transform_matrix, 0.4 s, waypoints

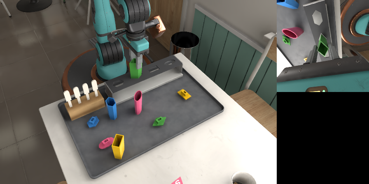R 466 -93 143, -1 -1 -100, -100 8 1, 35. Camera 1082 -497 770, -56 38 -73, 57 82 -2
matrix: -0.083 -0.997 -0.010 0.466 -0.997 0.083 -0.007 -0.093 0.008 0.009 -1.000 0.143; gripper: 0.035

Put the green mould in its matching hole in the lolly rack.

matrix: -0.083 -0.996 -0.010 0.466 -0.997 0.083 -0.007 -0.093 0.007 0.009 -1.000 0.096; gripper: 0.030
